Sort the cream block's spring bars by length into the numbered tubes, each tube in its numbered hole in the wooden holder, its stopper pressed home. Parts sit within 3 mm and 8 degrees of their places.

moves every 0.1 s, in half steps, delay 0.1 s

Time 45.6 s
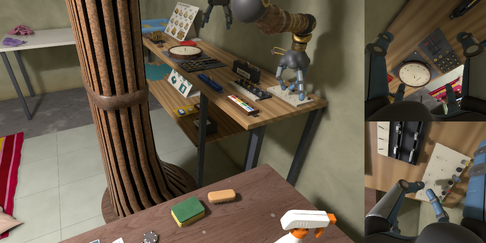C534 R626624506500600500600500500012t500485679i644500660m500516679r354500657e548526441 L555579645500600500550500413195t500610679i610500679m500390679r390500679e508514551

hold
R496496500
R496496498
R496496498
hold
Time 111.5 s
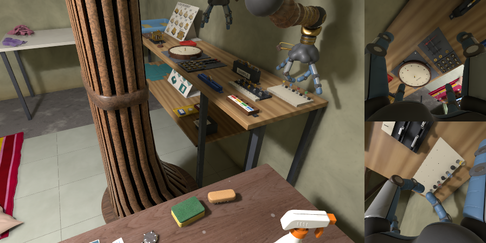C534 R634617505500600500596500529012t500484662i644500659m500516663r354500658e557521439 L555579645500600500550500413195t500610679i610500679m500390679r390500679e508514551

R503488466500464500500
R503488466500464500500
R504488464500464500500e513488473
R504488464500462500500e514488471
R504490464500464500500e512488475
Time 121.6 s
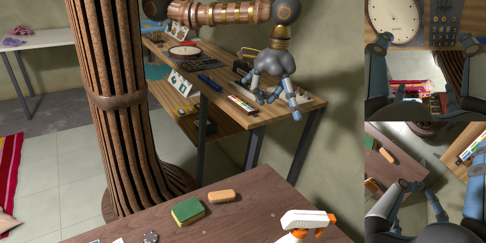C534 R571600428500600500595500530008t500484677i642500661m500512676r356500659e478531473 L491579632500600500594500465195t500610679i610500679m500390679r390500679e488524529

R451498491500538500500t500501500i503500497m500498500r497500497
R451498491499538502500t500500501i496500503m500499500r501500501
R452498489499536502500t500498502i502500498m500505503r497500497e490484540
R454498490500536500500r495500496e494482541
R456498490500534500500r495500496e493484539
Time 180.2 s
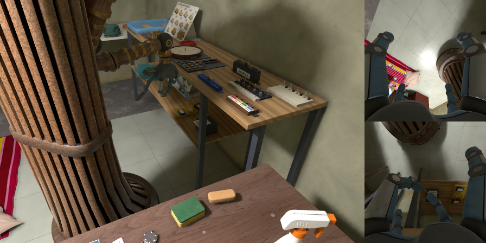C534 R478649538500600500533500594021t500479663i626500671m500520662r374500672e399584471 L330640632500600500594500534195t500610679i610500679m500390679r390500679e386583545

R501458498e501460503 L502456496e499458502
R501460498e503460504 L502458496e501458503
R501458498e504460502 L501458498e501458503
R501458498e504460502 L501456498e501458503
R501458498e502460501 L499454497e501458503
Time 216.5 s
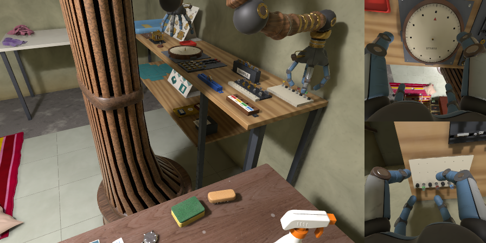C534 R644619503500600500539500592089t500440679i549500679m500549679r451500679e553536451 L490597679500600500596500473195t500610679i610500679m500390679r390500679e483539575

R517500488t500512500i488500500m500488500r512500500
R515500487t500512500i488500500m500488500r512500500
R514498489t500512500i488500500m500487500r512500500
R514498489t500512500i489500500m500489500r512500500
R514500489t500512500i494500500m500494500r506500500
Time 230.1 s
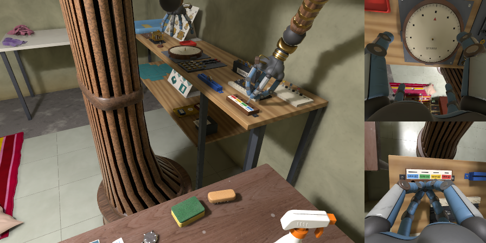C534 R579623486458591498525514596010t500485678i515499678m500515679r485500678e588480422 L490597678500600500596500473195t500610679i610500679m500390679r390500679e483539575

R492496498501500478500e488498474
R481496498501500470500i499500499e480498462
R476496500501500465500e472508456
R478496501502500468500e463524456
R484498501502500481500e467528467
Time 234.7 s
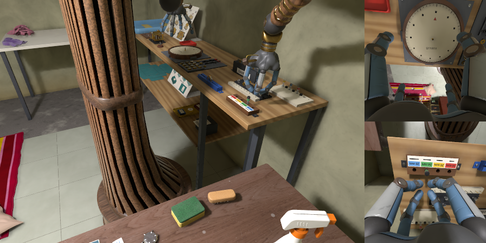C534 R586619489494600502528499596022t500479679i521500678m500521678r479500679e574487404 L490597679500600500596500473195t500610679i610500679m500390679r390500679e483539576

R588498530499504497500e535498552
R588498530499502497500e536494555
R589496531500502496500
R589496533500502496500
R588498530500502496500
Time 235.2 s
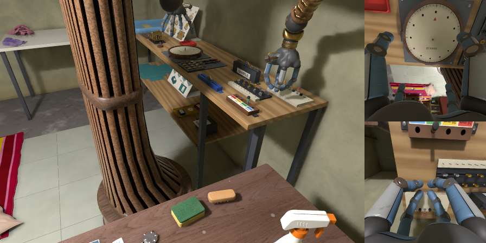C534 R611619498496600501531500595022t500479679i521500678m500521678r479500679e583487418 L490597679500600500596500473195t500610679i610500679m500390679r390500679e483539575

R588498530498502495500
R589498531498504495500e524506566
R587496532e524506571
R581500529500502496500e520510571
R569508523e512516568
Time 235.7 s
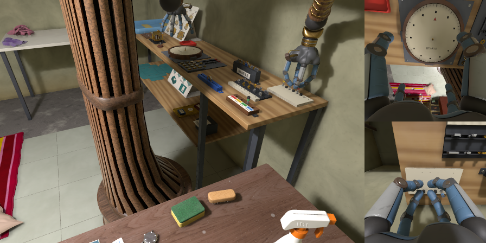C534 R637619506498600500533500594022t500479679i521500678m500521678r479500679e589489434 L490597679500600500596500473195t500610679i610500679m500390679r390500679e483539575

R540518514
R512524503
R498514499
hold
R496498500
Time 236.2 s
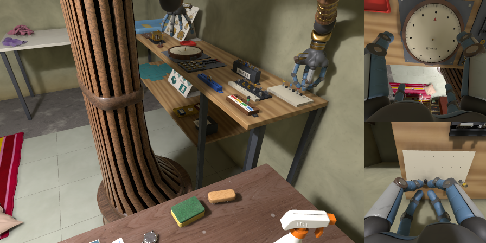C534 R647623509499600500533500594022t500479679i521500678m500521678r479500679e590493444 L490597679500600500596500473195t500610679i610500679m500390679r390500679e483539575

hold
hold
R497498501
hold
R496496503
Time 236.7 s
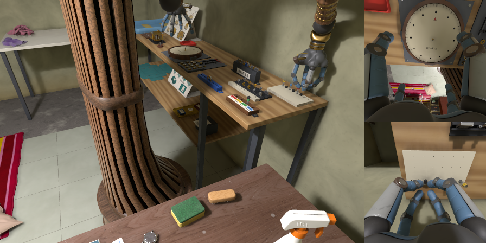C534 R647624510500600500533500594022t500479679i521500678m500521678r479500679e590493444 L490597679500600500596500473195t500610679i610500679m500390679r390500679e483539575

hold
hold
hold
R498508499
R496520498
R496530500
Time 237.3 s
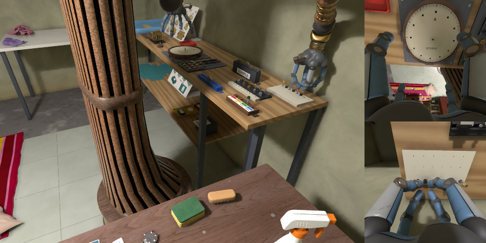C534 R647624510500600500533500594022t500479679i521500678m500521678r479500679e590494445 L490597679500600500596500473195t500610679i610500679m500390679r390500679e483539575

R496530500
R496526500
R496516498499502497500
R496506500
hold
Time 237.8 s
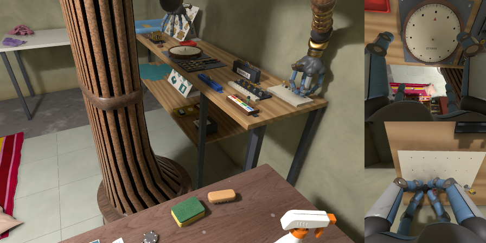C534 R647632509500600500534500594022t500479679i521500678m500521678r479500679e588499449 L490597679500600500596500473195t500610679i610500679m500390679r390500679e483539575

hold
Rt500502500i498500500m500498500r502500500
Rt500504500i496500500m500496500r504500500
Rt500504500r504500500
Rt500504500i496500500m500496500r505500500
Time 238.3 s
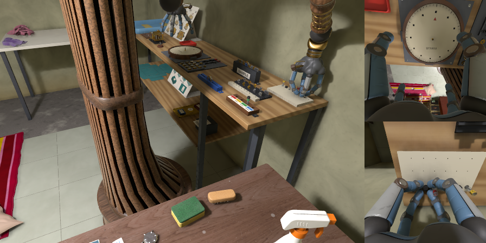C534 R647632509500600500534500594018t500481679i520500679m500519678r480500679e588499449 L490597679500600500596500473195t500610679i610500679m500390679r390500679e483539575

Rt500504500i496500500m500496500r505500500
Rt500504500i495500500m500496500r505500500
Rt500499500i500499500m500501500r505500500
Rt500501499i499500499m500498499r501500499
R497498501
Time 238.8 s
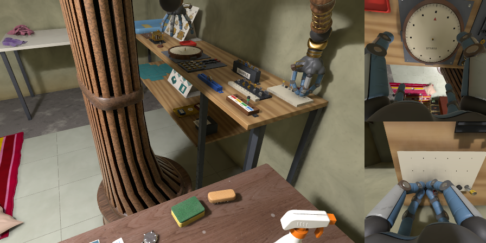C534 R647632510500600500534500594011t500485679i516500680m500516679r486500680e588499449 L490597679500600500596500473195t500610679i610500679m500390679r390500679e483539575

R497486501
R496470503t500501500m500499499r501500499e510480498
R493450506e516468490
R490440511e515466487
R485462522
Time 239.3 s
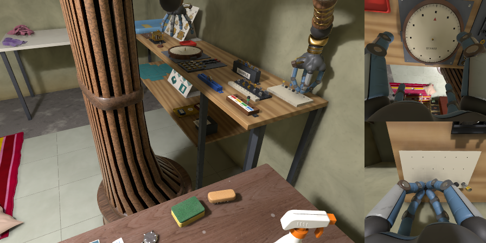C534 R647626510501600500534500594011t500485679i516500679m500516679r486500679e590494446 L490597679500600500596500473195t500610679i610500679m500390679r390500679e483539575

R484490530
R487508523t500501499
R496512509
hold
R496500498i498499499
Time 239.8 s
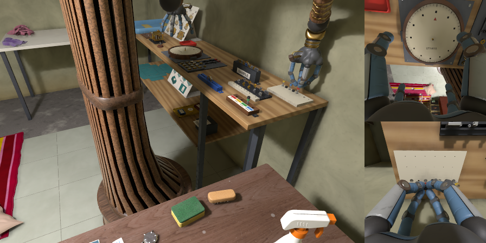C534 R644623515500600500534500594011t500486679i516500679m500516679r486500679e591493447 L490597679500600500596500473195t500610679i610500679m500390679r390500679e483539575

hold
hold
hold
Rt500503499i496500498m500496499r503500499
Rt500510495i486500492m499486493r513500493
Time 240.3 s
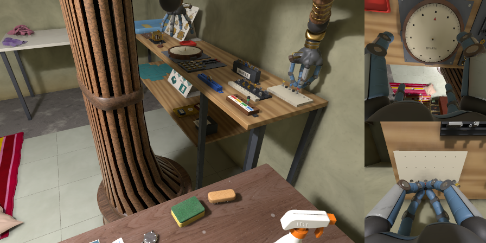C534 R644624515500600500534500594011t500486679i516500679m500516678r486500679e591493447 L490597679500600500596500473195t500610679i610500679m500390679r390500679e483539575

R497504501t500517489i475500484m500475484r524500484
R497510501t500522485i468500477m500469477r531500477
R496514500i469500478m500469478r530500479
R494520499t500520487r528500480
R496522500t500519488i471500480m500471480
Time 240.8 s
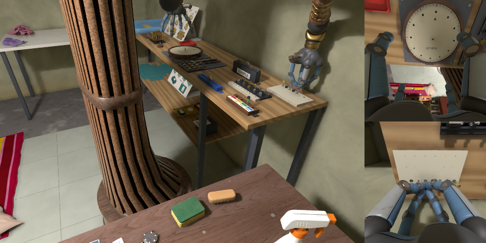C534 R645624515500600500534500594006t500488677i514500677m500514677r489500677e590494448 L490597679500600500596500473195t500610679i610500679m500390679r390500679e483538575

R496528500
hold
Rt500520486i469500478m501470478r529500479
hold
hold
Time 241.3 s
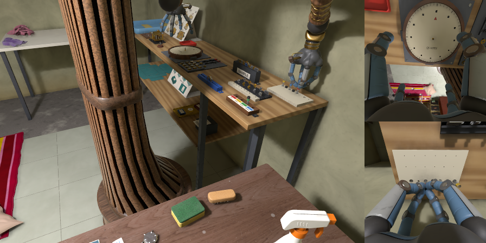C534 R645625515501600500534499594006t500488677i514500677m499514677r489499677e590495449 L490598679500600500596500473195t500610679i610500679m500390679r390500679e483538576

R492512498t500510494i483500490m500484490r515500490
R492500498t500500501i499500500m500500501r501500500e503496504
Rt500499500i501500500m500501500r499500500
R496508500t500499500i501500500m500501500r499500500
Rt500498499i502500499m500501499r499500499
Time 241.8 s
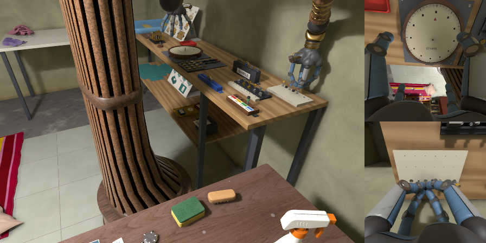C534 R645624515500600500534500594009t500487678i516500678m499515678r487500678e591493448 L491598679500600500596500473195t500610679i610500679m500390679r390500679e483538575

Rt500499501i499500500m501500500r499501501
Rt500503499i494500498m501495498r504501499
Rt500504498i493500497m501493497r506500497
Rt500504498r506500497
hold
Ri494501497
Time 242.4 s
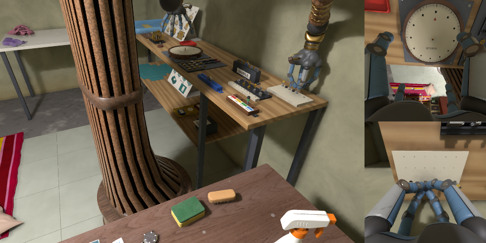C534 R644626515500600500534500594010t500486678i516499678m499515678r487500677e590494448 L490597679500600500596500473195t500610679i610500679m500390679r390500679e483539575

hold
hold
R497494501
R497490501
R498484499
R492478498
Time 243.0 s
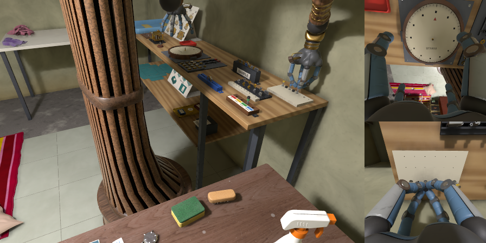C534 R644624515500600500534500594010t500486678i516500678m499515678r487500678e591494448 L490597679500600500596500473195t500610679i610500679m500390679r390500679e483538575

R471468495500498504500
R443460493499498511500
R410464489500494520500e500484467
R380474483499488530500e496492467
R356478481503480541500e489506471
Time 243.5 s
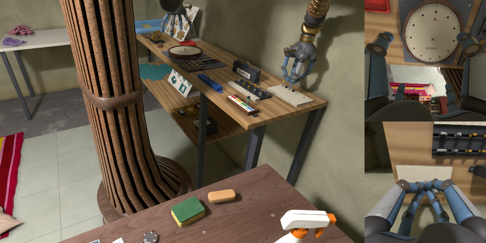C534 R630616513490600500531503595010t500486678i516500678m499515678r487500678e591489439 L490597679500600500596500473195t500610679i610500679m500390679r390500679e483539575

R347478483506470549500e484518477
R351476483514456555500e482528487
R362474484522444557500e478542496
R391472489534434551500e465560499
R415476493544430543500e461568504
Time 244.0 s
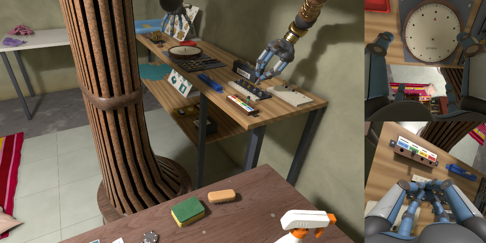C534 R590609508448586498490496599010t500486678i516500678m499515678r487500678e586493430 L490597679500600500596500473195t500610679i610500679m500390679r390500679e483539575

R429478496552432540500
R436476494557434538500
R441476494563438536500
R443476493567442536500
R443474493570444535500e484532519
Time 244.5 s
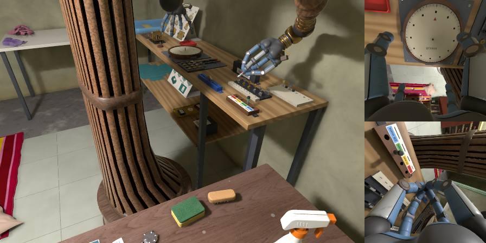C534 R572602506423564498448439560010t500486678i516500678m499515678r487500678e577506430 L490597679500600500596500473195t500610679i610500679m500390679r390500679e483539575

R447472495571450533500e486528520
R449472496572456536500e475540521
R440466492572464545500e461554522
R427456490566472553500e460554523
R429452491511492552500e475536526
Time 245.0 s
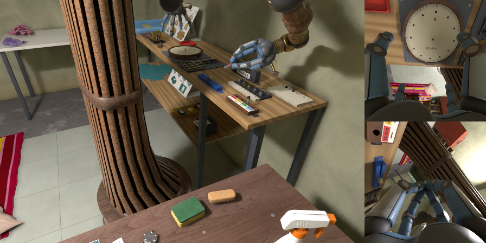C534 R556593504406533496468407484010t500486678i516500678m499515678r487500678e570517432 L490597679500600500596500473195t500610679i610500679m500390679r390500679e483539575

R437456493444508544500e498512523
R454470494409512528500e515492516
R471486495402508511500e522482510
R481496498398504501500e528476511
R487498499398504496500e532472511
